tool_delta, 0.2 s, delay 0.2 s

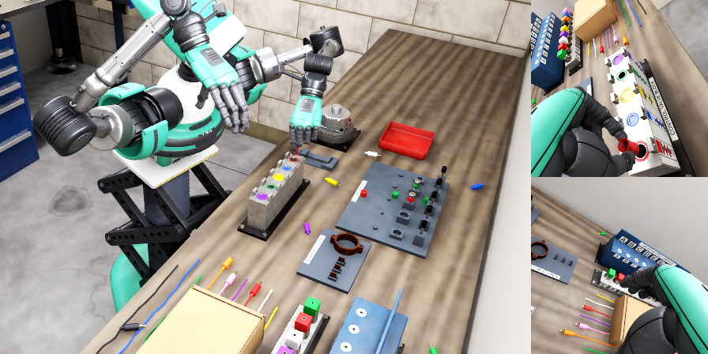R -53 505 933, 0 100 0, 78 0 -62, 96, tips 15 -12 123, 21 106 124, 4 106 125, -13 107 122, -28 104 102. L 132 729 1188, 1 100 1, 28 -1 96, 5, tips 15 -32 124, 16 -58 125, 6 -45 63, -10 -42 56, -22 -42 51. Base. Camera 1744, 4 57 82, 100 -7 0

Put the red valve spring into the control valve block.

R500500500t500500500 L501501509500501500495t501488496i502511496m500500500r500501500l500500500 B500500500
